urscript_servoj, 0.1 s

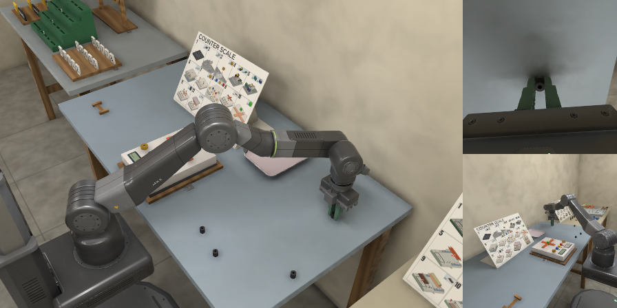R joints 27 65 34 0 81 -26, 673 -379 16, 0 0 -100, -2 -100 0, 14. Torso joints 382. Base. Camera -114 -931 1050, 44 61 -65, 80 -60 -1
servoj([0.4637, 1.1366, 0.5978, 0.0014, 1.4080, -0.4478])
rq_move(223)
set_torso([0.382])
set_base([0.000, 0.000, 0.0000])

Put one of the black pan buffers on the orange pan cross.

servoj([0.4642, 1.1305, 0.5922, 0.0015, 1.4198, -0.4482])
rq_move(255)
